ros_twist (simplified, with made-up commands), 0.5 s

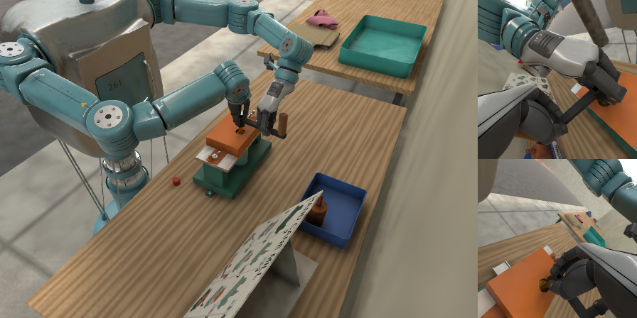R 480 85 200, 1 0 -100, -18 98 0, 14, tips 16 39 123, 24 65 125, 6 70 124. L 573 85 208, 3 -1 -100, 8 100 -1, 12, tips 14 -34 123, 19 -60 124, 4 -61 124. Base. Camera 861 -609 797, -35 63 -69, 87 49 1

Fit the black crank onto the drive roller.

right_twist: {linear: {x: -0.002, y: 0.001, z: -0.002}, angular: {x: 0.00, y: 0.01, z: 0.00}}
right_gripper: {position: 0.000}
right_thumb: {thumb_x: -0.002, thumb_y: -0.001, thumb_z: 0.002}
right_index: {index_x: 0.000, index_y: 0.000, index_z: 0.000}
right_middle: {middle_x: 0.000, middle_y: -0.002, middle_z: 0.000}
left_twist: {linear: {x: 0.001, y: 0.000, z: -0.007}, angular: {x: -0.01, y: 0.00, z: 0.00}}
left_gripper: {position: 0.000}
left_thumb: {thumb_x: -0.001, thumb_y: -0.003, thumb_z: -0.003}
left_index: {index_x: 0.001, index_y: -0.007, index_z: 0.006}
left_middle: {middle_x: 0.000, middle_y: 0.000, middle_z: 0.000}
cmd_vel: {linear: {x: 0.000, y: 0.000}, angular: {z: 0.000}}
